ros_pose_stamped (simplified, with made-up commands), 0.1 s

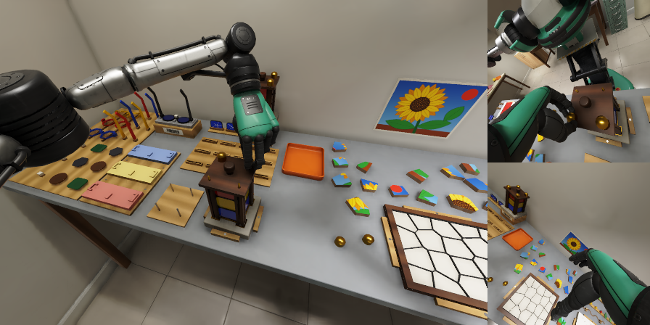R 408 -363 418, 1 0 -100, 100 -1 1, 96, tips 15 -12 123, 21 106 124, 4 106 125, -13 107 122, -28 104 102. L 473 56 178, 1 -2 -100, 91 42 0, 13, tips 16 -33 123, 23 -61 125, 5 -60 124, -10 -43 56, -22 -42 51. Base. Head 9 33. Camera 162 14 461, 72 13 -68, 15 -99 -3
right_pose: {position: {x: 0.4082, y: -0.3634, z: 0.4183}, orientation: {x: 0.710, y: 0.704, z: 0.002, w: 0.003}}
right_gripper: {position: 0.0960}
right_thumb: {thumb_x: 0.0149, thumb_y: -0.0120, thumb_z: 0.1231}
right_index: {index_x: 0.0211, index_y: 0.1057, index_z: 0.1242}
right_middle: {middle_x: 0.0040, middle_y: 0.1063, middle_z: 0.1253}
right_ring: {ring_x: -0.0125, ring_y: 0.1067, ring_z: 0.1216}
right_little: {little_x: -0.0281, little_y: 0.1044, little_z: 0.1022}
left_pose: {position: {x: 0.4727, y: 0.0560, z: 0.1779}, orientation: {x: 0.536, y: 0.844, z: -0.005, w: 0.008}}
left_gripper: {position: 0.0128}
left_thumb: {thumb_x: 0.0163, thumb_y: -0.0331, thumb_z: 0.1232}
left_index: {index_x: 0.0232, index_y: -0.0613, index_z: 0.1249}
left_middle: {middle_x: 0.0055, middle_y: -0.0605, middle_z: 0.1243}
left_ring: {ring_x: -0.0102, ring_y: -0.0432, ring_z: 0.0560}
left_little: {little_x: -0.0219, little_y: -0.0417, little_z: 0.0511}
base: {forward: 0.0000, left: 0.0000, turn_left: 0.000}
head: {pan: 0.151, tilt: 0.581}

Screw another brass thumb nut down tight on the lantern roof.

right_pose: {position: {x: 0.4082, y: -0.3638, z: 0.4179}, orientation: {x: 0.710, y: 0.704, z: 0.002, w: 0.002}}
left_pose: {position: {x: 0.4713, y: 0.0541, z: 0.1785}, orientation: {x: 0.734, y: 0.680, z: 0.000, w: 0.001}}
left_gripper: {position: 0.0004}
left_thumb: {thumb_x: 0.0164, thumb_y: -0.0566, thumb_z: 0.1134}
left_index: {index_x: 0.0212, index_y: -0.0481, index_z: 0.1199}
left_middle: {middle_x: 0.0054, middle_y: -0.0495, middle_z: 0.1193}
left_ring: {ring_x: -0.0104, ring_y: -0.0435, ring_z: 0.0559}
left_little: {little_x: -0.0213, little_y: -0.0409, little_z: 0.0513}
base: {forward: 0.0000, left: -0.0001, turn_left: 0.000}
